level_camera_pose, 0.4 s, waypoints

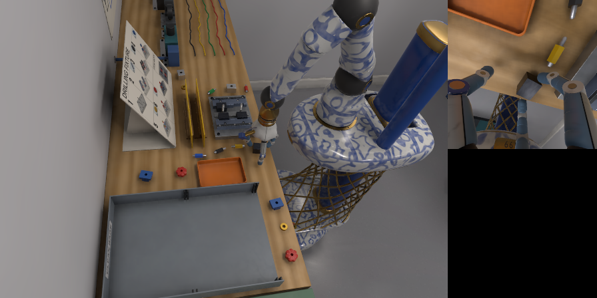R 197 882 686, 1 100 0, 3 0 100, 75, tips 0 -61 147, 33 19 147, -33 19 147. Base. Camera 910, 6 79 61, 100 -7 0
R549721421501600500503500600075t500500500i500500500m500500500 B500500500

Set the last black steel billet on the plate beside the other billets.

R549722421501600500503500600076i501500501m501500500
